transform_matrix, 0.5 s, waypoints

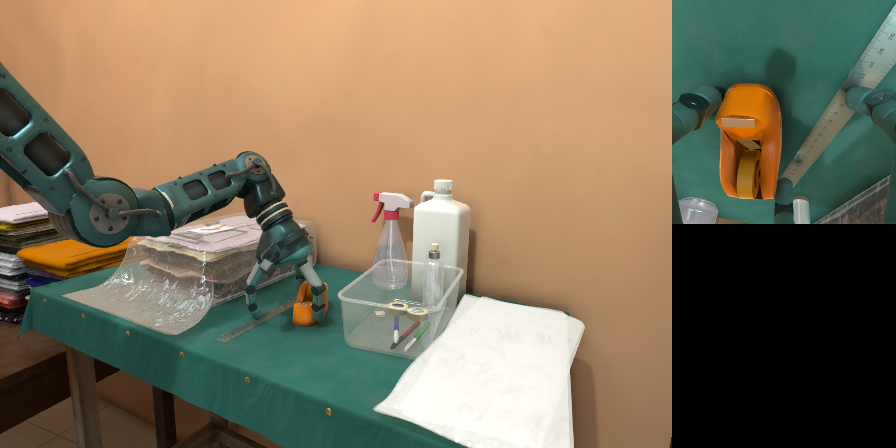R 582 -110 29, 21 3 -98, 12 99 6, 110, tips 0 -64 152, 54 31 153, -55 32 153. Camera -76 -643 351, 81 54 -21, 55 -83 0
matrix: -0.971 0.123 0.206 0.582 0.133 0.990 0.035 -0.110 -0.200 0.061 -0.978 0.029; gripper: 0.110; thumb: 0.000 -0.064 0.152; index: 0.054 0.031 0.153; middle: -0.055 0.032 0.153

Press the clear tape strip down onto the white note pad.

matrix: -0.975 0.087 0.203 0.581 0.097 0.995 0.040 -0.111 -0.199 0.059 -0.978 0.036; middle: -0.054 0.032 0.152
